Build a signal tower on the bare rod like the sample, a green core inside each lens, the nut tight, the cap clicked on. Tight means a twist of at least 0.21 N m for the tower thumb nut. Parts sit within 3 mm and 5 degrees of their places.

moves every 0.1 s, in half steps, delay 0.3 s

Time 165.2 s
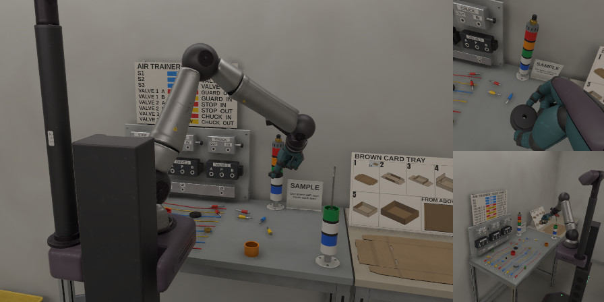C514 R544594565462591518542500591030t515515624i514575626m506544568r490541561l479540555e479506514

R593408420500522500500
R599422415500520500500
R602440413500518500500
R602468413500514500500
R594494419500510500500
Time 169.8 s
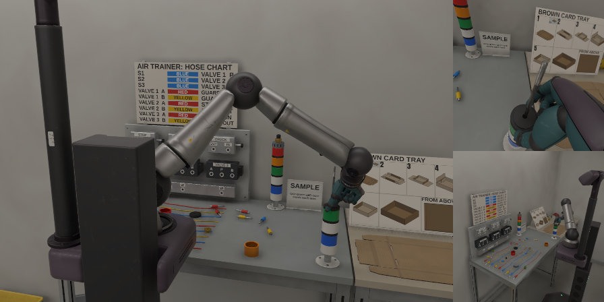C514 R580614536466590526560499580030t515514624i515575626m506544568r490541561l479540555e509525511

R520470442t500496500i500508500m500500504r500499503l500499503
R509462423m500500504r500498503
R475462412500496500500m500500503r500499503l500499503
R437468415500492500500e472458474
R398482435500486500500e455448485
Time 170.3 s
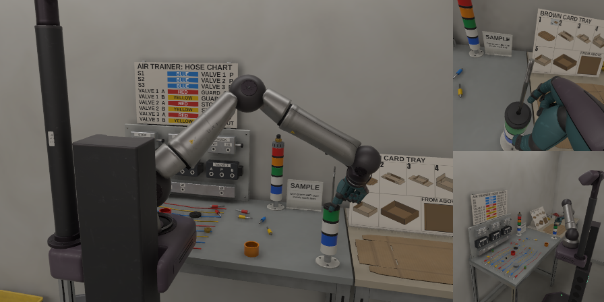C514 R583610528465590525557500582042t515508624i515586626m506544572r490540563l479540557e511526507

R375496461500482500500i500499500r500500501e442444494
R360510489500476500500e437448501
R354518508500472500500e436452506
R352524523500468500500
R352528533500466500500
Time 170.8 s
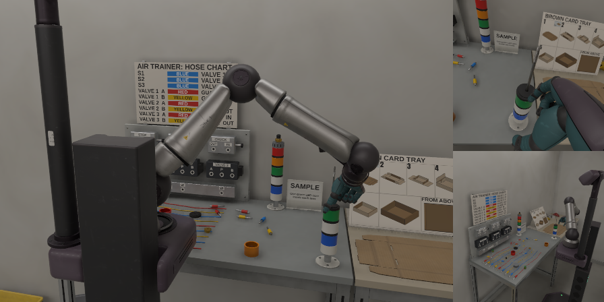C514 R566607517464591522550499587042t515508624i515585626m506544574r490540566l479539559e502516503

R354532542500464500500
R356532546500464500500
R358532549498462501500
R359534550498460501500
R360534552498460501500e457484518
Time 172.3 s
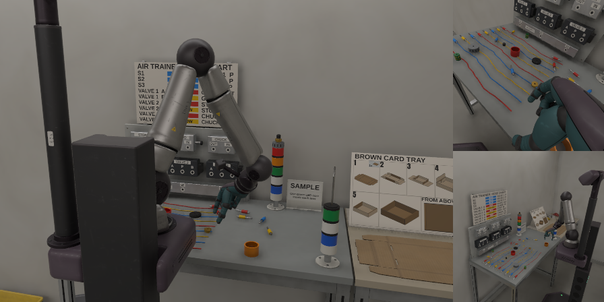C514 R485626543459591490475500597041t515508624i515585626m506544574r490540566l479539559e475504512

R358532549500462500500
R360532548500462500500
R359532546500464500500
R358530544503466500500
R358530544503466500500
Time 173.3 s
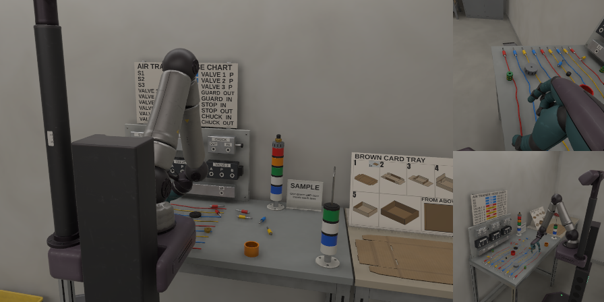C514 R430640562470591470430500572041t515508624i515585626m506544574r490540566l479539559e462512533

R365524534501490502500
R388520528
R412516521
R448508513503500500500
hold
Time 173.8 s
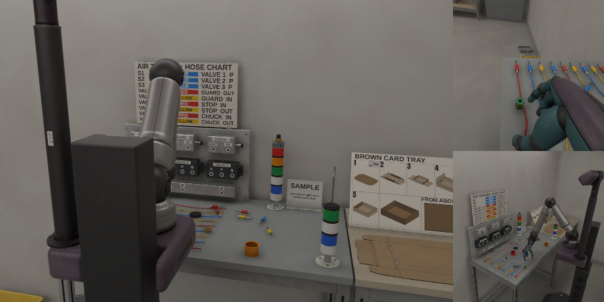C514 R402645570474590466422501562041t515508624i515585626m506544574r490540566l479539559e450519543

hold
hold
hold
R500500497
Rt500504500i500497500
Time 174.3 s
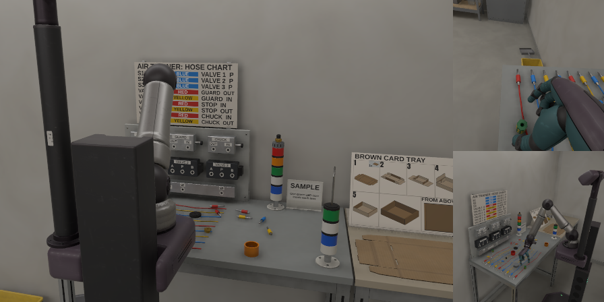C514 R393647572474591467421500562041t515508624i515585626m506544574r490540566l479539559e448521545

R500506497
R503514498t500504500
R503522498t500504500i500497500
R506526498i500496500
R504528499t500503500
R503530498t500504500i500494500
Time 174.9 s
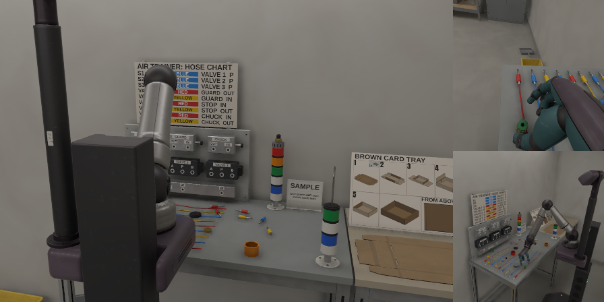C514 R393650572474591467421500562034t515513624i515581626m506544574r490540566l479539559e448522547

R503528498i500494500
R503528498t500504500i500493500
R502524499t500504500i500493499
R500522497t500504500i500493500
R500516497t500504500i500493500
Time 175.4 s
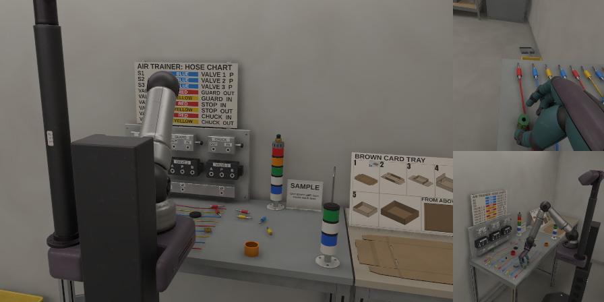C514 R394655572474591467421500562025t515518624i515573626m507544574r490540566l479539559e449527551

R500510497t500504500i500495500
R500506497t500505500i500493500
Rt500505500i501493500
Rt500505500i501494500
Rt500505500i501493500
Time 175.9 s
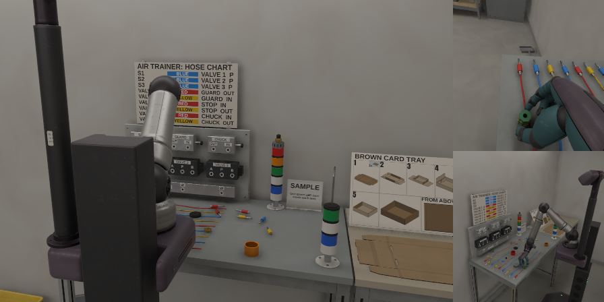C514 R393658572474591467421500562016t515523625i515564626m507544574r490540566l479539559e450530553

Rt500503500i500496499
Rt500507498i501492497m500500499r500501499l500500499
Rt501511497i502488495m500500497r500500497l501500497
Rt501513496
Rt501514496i502488496m500500497r500500497
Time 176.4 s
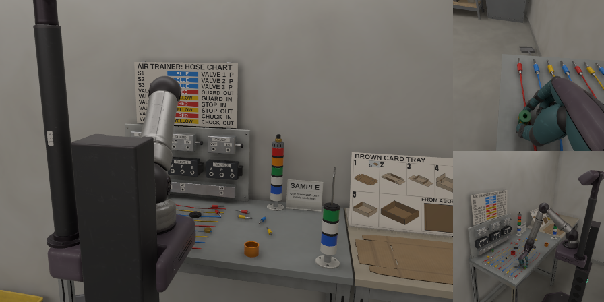C514 R393659572474591467421500562010t515526625i516559626m507544573r490540565l479539559e450530553

Rt501512497i502490497m500500497r500500497l501500497
Rt501507499i501493498m500500497
Rt501506499i501494498m500500497r500500497
R503498498m500500497r499501498l500501499
R506498498
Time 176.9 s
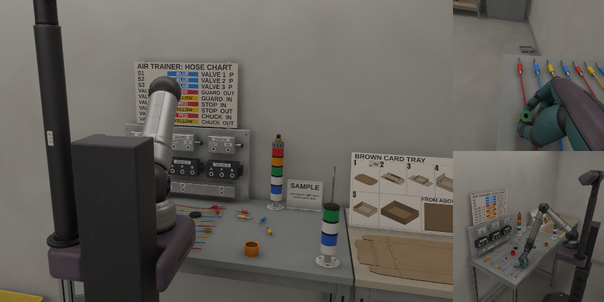C514 R393659572474591467421500562009t515527624i516559626m507544569r491540561l480539555e450530553

Rm500500499r499502499l499501500
hold
hold
hold
R507478495t500506499m500500501r500500501l501500500
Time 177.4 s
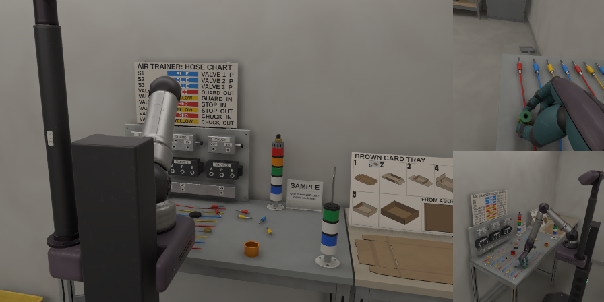C514 R394659572474591467421500562010t515526624i516559626m507544566r490542559l478540554e450530553

R515456494i500495499
R539428489
R563412485m500500501l500500501e509424430
R589406481500506500500
R606408477500512500500
R618416473498518501500
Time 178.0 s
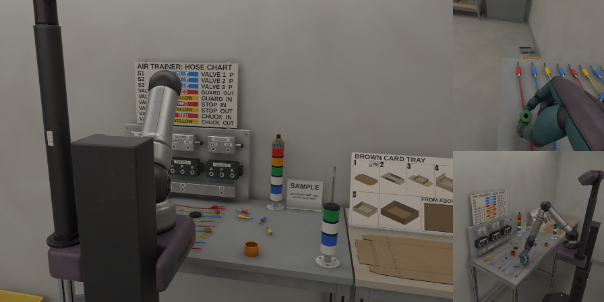C514 R400648571474591467422500562010t515527624i516559626m507544567r490542560l478540555e451522547

R624422471498522501500
R628428470497526500500t501505499i501494498r500500501l501500500
R631434471499528498500
R633438470499530498500
R635440469500532500500m500500501
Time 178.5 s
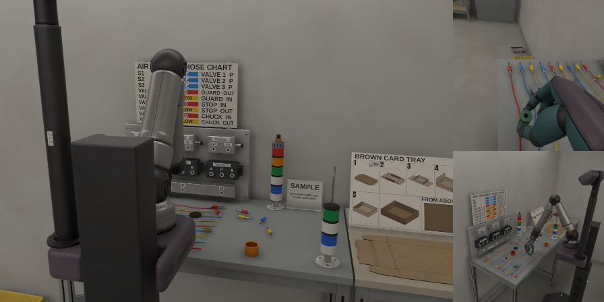C514 R421633567470591470429499571010t515527625i516559626m507544568r490542560l478540555e457508528

R635442469498536501500
R636442470498538501500
R635442469498538501500t500505499
R635440469500540500500i501495499
R635440469500540500500
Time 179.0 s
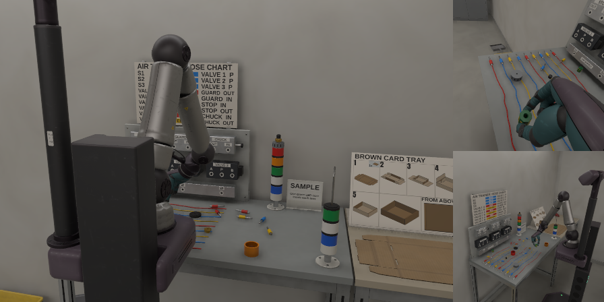C514 R450620561463591479450500587010t516526625i516559626m507544569r490542561l479540555e461501512

R635438469500542500500
R633438470499542498500
R633436470499544498500
R632438468499544498500
R632436468500544500500
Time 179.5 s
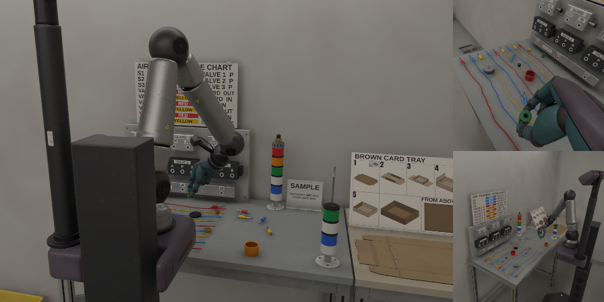C514 R473609557459591489474499596010t515526625i516559626m507544569r490542561l479540555e461497501

R630434469500544500500
R630434469500542500500
R628432470500542500500
R628432470500542500500e512502506
R628432470500542500500
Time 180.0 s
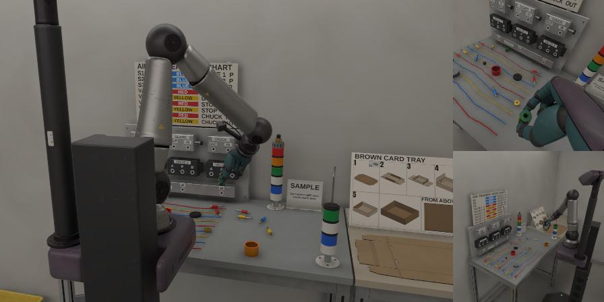C514 R499597551458591502504500600010t515526625i516559626m507544569r490542561l479540555e460496496

R627432472500540500500
R627432472500538500500
R628434470500538500500
R628436470500536500500
R630440469500534500500
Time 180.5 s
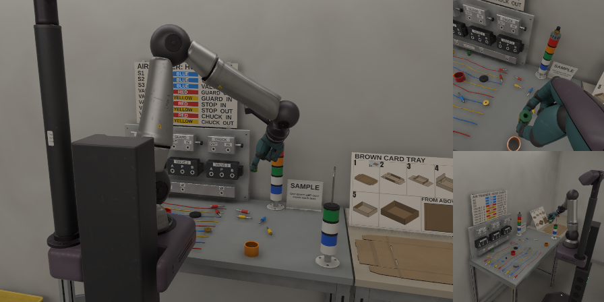C514 R525583546460590513531500595010t515526625i516559626m507544569r490542561l479540555e464497498

R633446470500532500500
R636452470500530500500
R638462471500528500500
R638474471500524500500
R631496471500518500500
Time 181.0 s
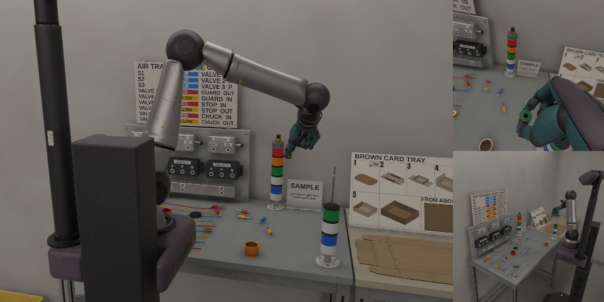C514 R552572541464590522552500585010t515526625i516559626m507544569r490542561l479540555e475501502

R621516473e603560518
R591534480e585554513
R561542486e560542509
R530532494e532524504
R511518495
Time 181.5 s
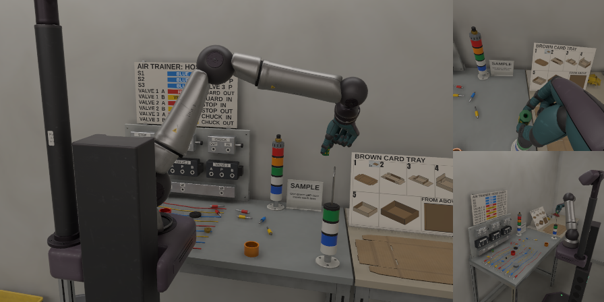C514 R579572536466590526562501579010t515526625i516559626m507544569r490542561l479540555e494511506

hold
hold
hold
hold
hold
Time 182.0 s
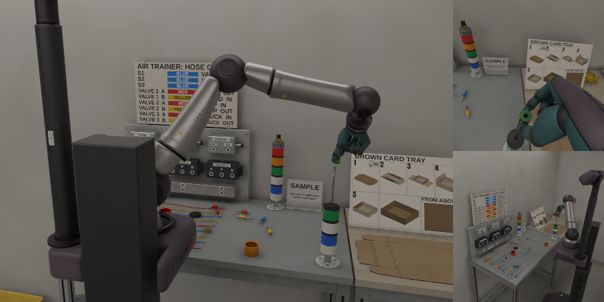C514 R581575535466590526562500579010t515526625i516559626m507544569r490542561l479540555e498514507

hold
R494498499
R493498500
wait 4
R496502501
R496508501500500497500
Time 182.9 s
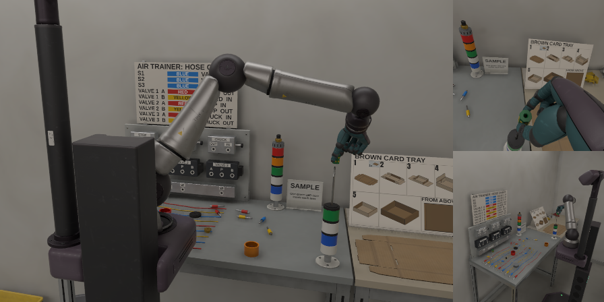C514 R581575536466590526562500579010t515526625i516559626m507544569r490542561l479540555e497514507

R494510502
R496510501
R496512501
R497516500
R497522500
R497530500
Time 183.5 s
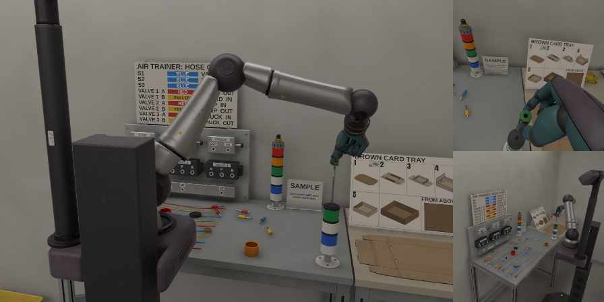C514 R580577536467591526562499579010t515526625i516559626m507544569r490542561l479540555e497513507

R497550500
R498572497
R498598497
R498612497
R497612500e534536513
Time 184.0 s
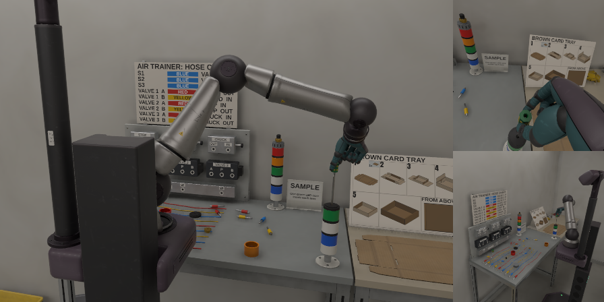C514 R580585536467591526562500579010t515526625i516559626m507544569r490542561l479540555e499515507

R497598500e531534512
R497574500e524528510
R496548498e516518506
R498526497
hold
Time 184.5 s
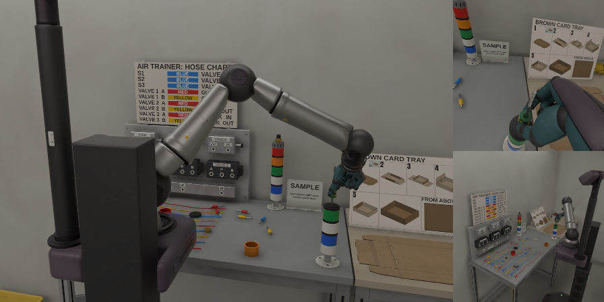C514 R580606536467591526562500579010t515526625i516559626m507544569r490542561l479540555e505521509

hold
hold
R497498500500496500500t500504499i500496499
R497498500500492500500t500501500i500499500
R497498500500490500500t500499500i500501500
R500498497500492500500t500497500i500503500
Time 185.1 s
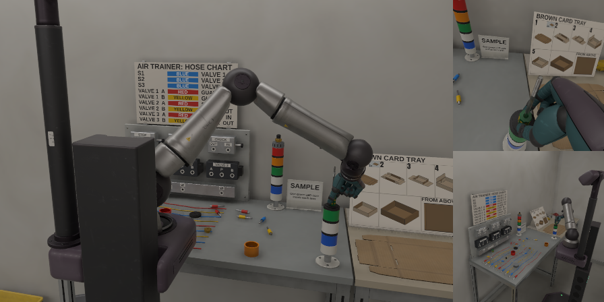C514 R581609536467591526562500579010t515526625i516559626m507544569r490542561l479540555e506522510

R510494483t500495500i500505500
R518488463t500484500i500520499m500500502r500500502l500500502
R513484439500498500500t500475500i499529499r500498503l500499503
R496482422t500479500i499527499r500498503
R459486418502496499500t500490499i500515499m499499504r500499503l501499503
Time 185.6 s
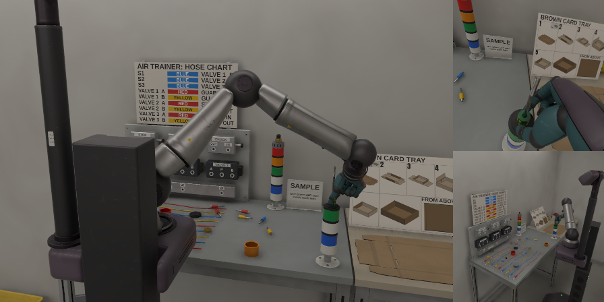C514 R582608533466591524558500582027t515516625i516571626m507544570r490542562l478540556e508524509

R425496425
R397516451500494500500i500501500e457456491
R383534480500494500500r500500501
R377554513498492501500
R381566535498490501500
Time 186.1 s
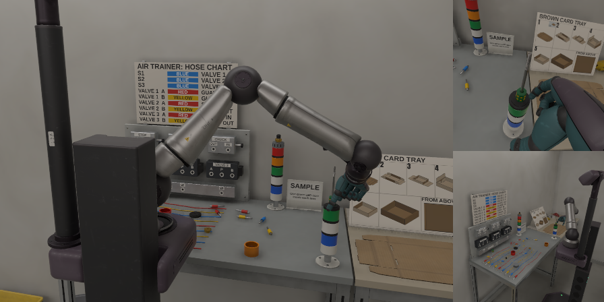C514 R572608520466591524556499583051t515502624i515593625m506543574r490540565l479539559e505519503

R385576552498490501500
R390578563500490500500
R395580569500492500500
R396582571500492500500e491506536
R397582573498492501500
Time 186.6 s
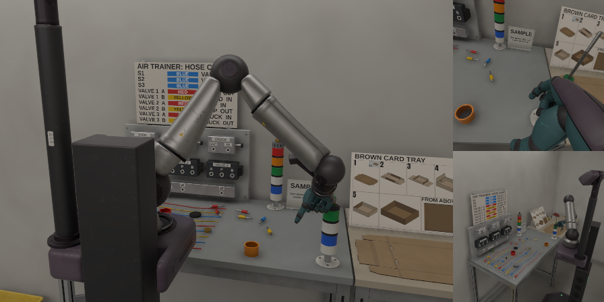C514 R549622528464591522551499586051t515502624i515593625m506543574r490540566l479539560e498514506

R399584572498492501500
R400580570
R405576567500496500500
R419564555
R437550542500498500500
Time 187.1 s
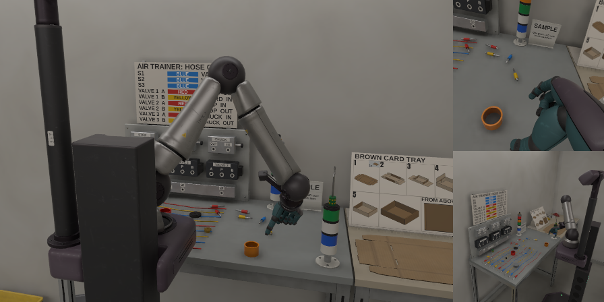C514 R532636541463591520547500588051t515502624i515593625m506543574r490540566l479539560e497516513

R461532525
hold
hold
hold
hold
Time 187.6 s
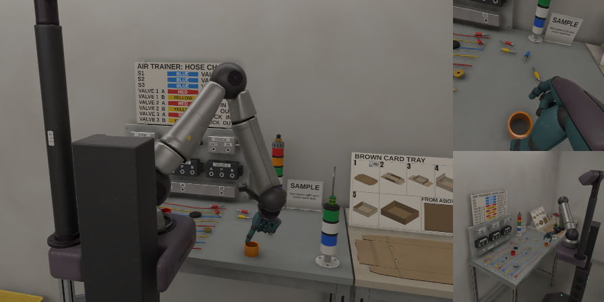C514 R520646549462591519545500589051t515502624i515593625m506543574r490540566l479539560e498519518

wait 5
R499516498t500506500i500495500
R500532497
R500548497t500506500i500495500
R502554499t500506500i500495500
R500548500t500505500i500495500
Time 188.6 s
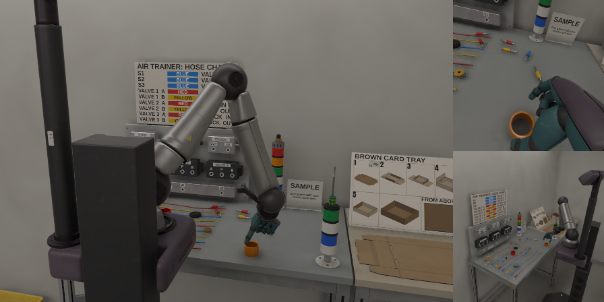C514 R520649549462591519545500589044t515506624i515588625m506543574r490540566l479539560e500521518

R499538498t500505500i500495500
Rt500504500i500495500
R498510497t500504500i500495500
R499504498i500495500
Rt500503500i500495500
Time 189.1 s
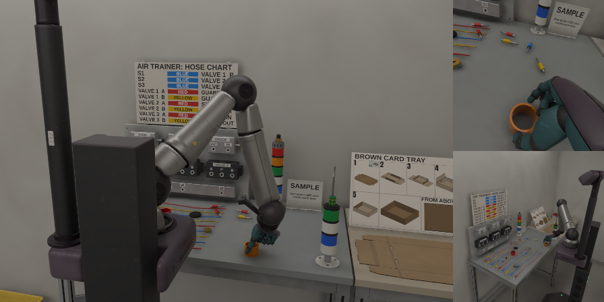C514 R520657549462590519545500589035t515512624i515582625m506543574r490540566l479539560e506528521

Rt500504500i500495500
Rt500499500i500499500
Rt500504500i500496500m500500499l500500499
Rt501508499i501492499m501500497r500500497l500500498
Rt500512499i501489498l501500497
Ri501489498m500500497r500500497
R499494498m500500497r500500497l501501497
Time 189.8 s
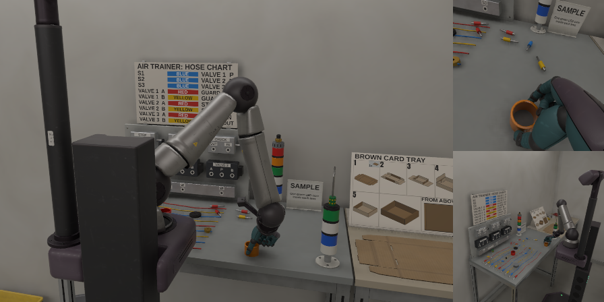C514 R520658549462591519545500589029t515515624i515577626m506543573r490540565l479539559e506528521

R499476498t500509499i500491499m500500497r500500497
R502452499t500507499i500493499m500500497l500500498
R509418496t501506499i501494499m500500497r500500497l500500498
R517392493500502500500i501494500r500501498
R530374491500504500500t500505500i501495500m500501499l500501499
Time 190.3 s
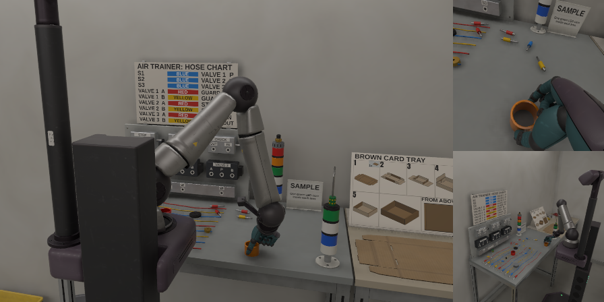C514 R520655549462591519545500589029t515516624i514576625m506543568r490540561l479540555e504526520

R542366487500504500500r500502500e419424462
R554366486500506500500i501495499m500501501l500500501
R562366483500506500500r500501501
R566368483500508500500t500505499i500496499m500500502
R565368481500508500500r500500501
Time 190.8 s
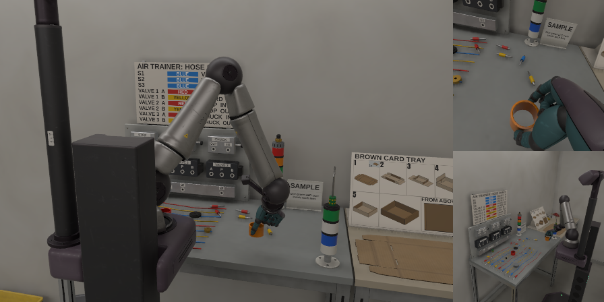C514 R526635548463591520547500588030t515515625i515576626m506544566r490541559l479540553e490511513

R563366482500510500500i500496500l500500501
R562366483500510500500t500504500r500499501
R560364484500510500500
R560366484500510500500
R566368483500510500500
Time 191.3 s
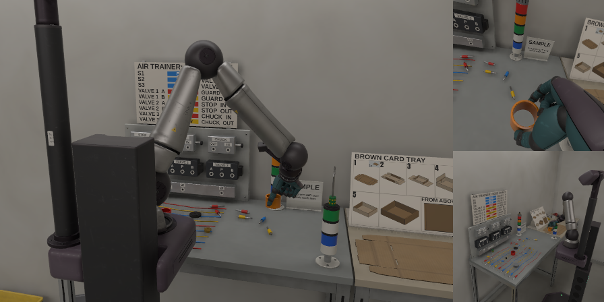C514 R540606545464591522553500585030t515516624i515577625m506544568r490542560l478540555e479503506

R574374480500510500500
R586384476500508500500
R598396475501508502500
R609414474501506502500e567534519
R617434471500506500500
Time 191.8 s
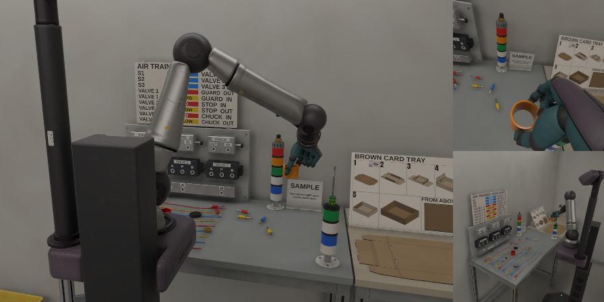C514 R552583542466591524558500582030t515515625i515576626m506544568r490541561l478540555e476501502

R609466474500504500500
R594498477500504500500
R564540484
R539578489
R515610494
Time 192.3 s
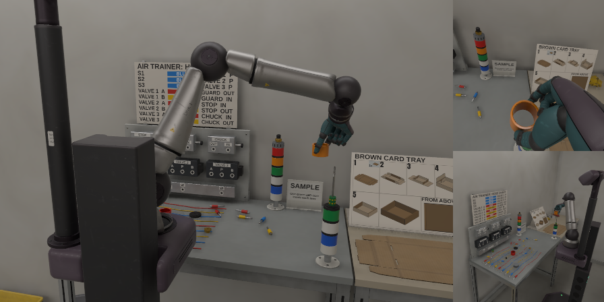C514 R576569537467591525561500579030t515515625i515576626m506544568r490541561l478540555e491509505

R505630497
R499638498
R499634498e538536515
R496614498e533534516
R496588498
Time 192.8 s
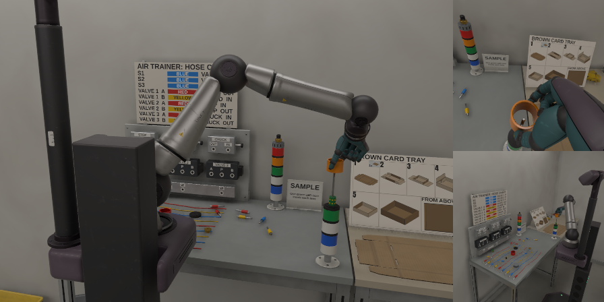C514 R581589536466591526562500579030t515515625i515576626m506544568r490541561l478540555e500516506

R496554498
hold
hold
hold
hold
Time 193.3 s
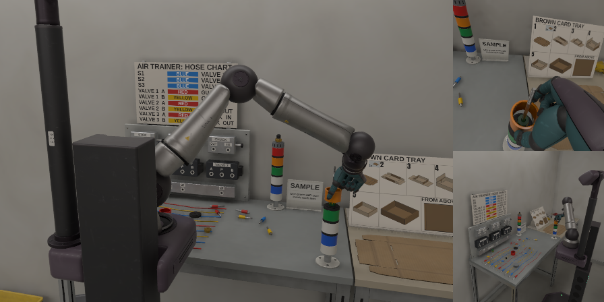C514 R581606536467591526562500579030t515515625i515576626m506544568r490541561l478540555e505521508

hold
hold
hold
hold
R494498499
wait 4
R498500497
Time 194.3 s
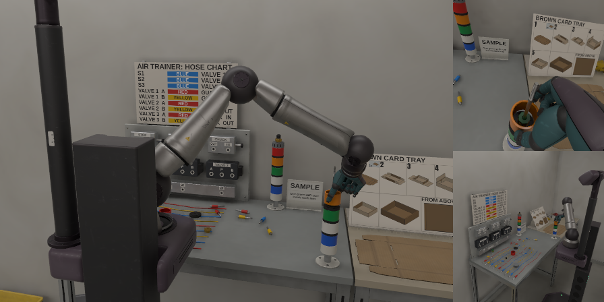C514 R580606536467591526562500579030t515515625i515576626m506544568r490541561l478540555e505521508

R497502495
hold
R495504496
R496506498
R496508498
R497510500
R497508500
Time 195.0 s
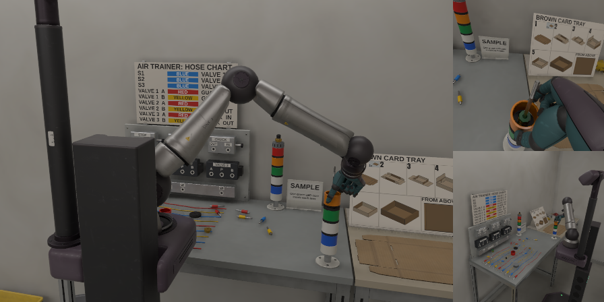C514 R580607535467591526562500579030t515515625i515576626m506544568r490541561l478540555e506521508

hold
hold
hold
R497498500500496500500t500502500i500498500
R499498498500492500500t500499500i500499500
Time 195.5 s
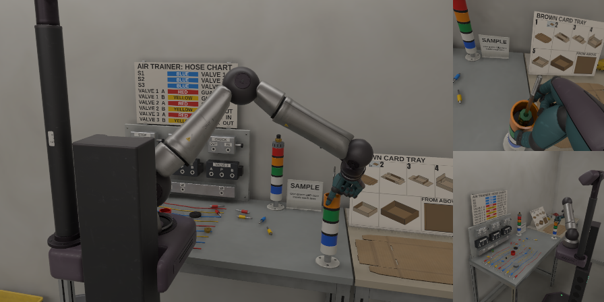C514 R580609535467591526562500579030t515515625i515576626m506544568r490541561l478540555e506521508

R499498498500490500500t500498500i500502500
R499494498500492500500t500496500i500504500
R504478495t500490500i500512500m500500502r500500501l500500501
R509454489500496500500t500487500i500515500m500499504r500500502l500499502
R516420484t500490500i500511500m500499504r500499504l501499503
R518392485502496499500m500500503
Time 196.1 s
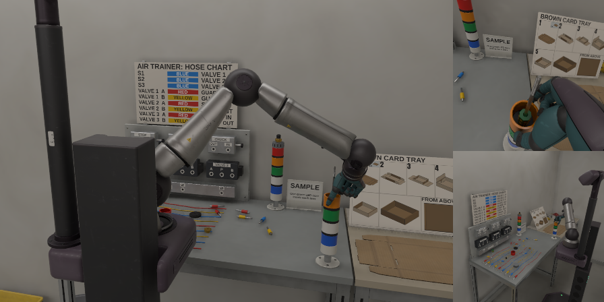C514 R581607535465591524558500582041t515508625i515584626m506544569r490541561l478540556e507522508

R507378495502492499500m500500502
R489378508500484500500r500500502l500500502
R458396530500476500500m500500501e467474506
R431422551500470500500l500500501
R406456569500466500500
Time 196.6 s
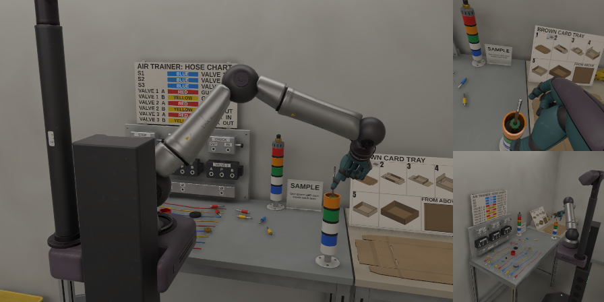C514 R582587534464591522553500585052t515501625i515592626m506543574r491540565l479539559e505519505

R393482581500462500500
R385506586500460500500
R383520588500460500500
R383534588500460500500
R386544585500462500500
